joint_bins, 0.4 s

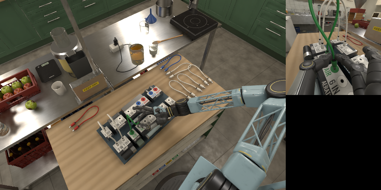R joints 97 85 53 123 16 27 -45, 548 -135 111, 58 77 -27, 80 -59 2, 2, tips 0 -13 176, 30 95 176, 0 12 178, -30 95 176. Torso joints 653. Base. Camera 194 151 1087, 40 -38 -83, -76 -65 -7

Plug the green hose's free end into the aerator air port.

127 130 127 125 127 128 127 0 128 128 128 128 128 128 128 128 128 128 128 128 128 128 128 128
